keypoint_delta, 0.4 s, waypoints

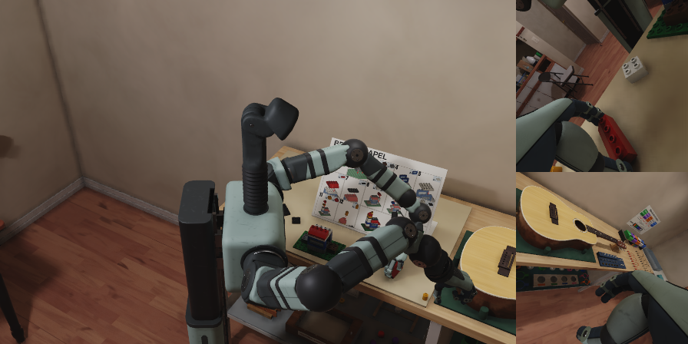R 435 1002 877, -1 100 0, 100 1 9, 45, tips 12 10 104, 19 68 105, 5 68 105, -8 34 55. L 421 1307 1282, 0 100 0, 65 0 76, 63, tips 13 -2 104, 20 -76 105, 5 -78 105, -8 -34 55. Base. Camera 1335, -1 58 81, 100 2 0

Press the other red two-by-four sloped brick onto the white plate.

R500500500495500500504500501t500500500i500501500m500501500r500500499 L505469501488499491516500512t500491500i500505500m500505499r500500500 B500500500
